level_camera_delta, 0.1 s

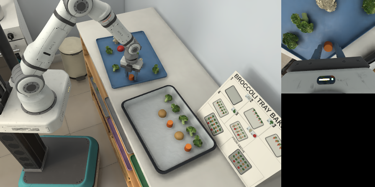R -15 1003 936, 0 100 1, 94 0 -35, 43. Base. Camera 1030, 3 78 63, 100 -4 0

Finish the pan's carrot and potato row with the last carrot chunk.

R500504500500500500483 B500500500
